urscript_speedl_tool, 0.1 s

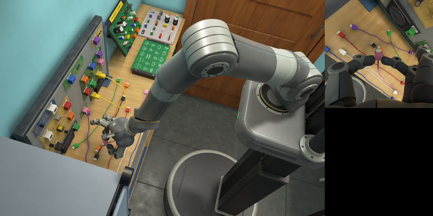R -110 1002 489, -53 85 6, -38 -30 88, 13, tips 0 -21 158, 30 95 176, 0 15 159, -30 108 170. Base. Camera 1946, 10 83 56, 99 -11 0

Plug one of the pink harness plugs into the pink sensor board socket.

speedl(in_tool([0.076, 0.126, -0.048, -0.65, 0.40, 0.63]), a=5)
rq_move(255)
set_thumb([0.000, 0.000, 0.000])
set_index([0.000, 0.000, 0.000])
set_middle([0.000, 0.000, 0.000])
set_ring([0.000, 0.000, 0.000])
set_base([0.000, 0.000, 0.00])
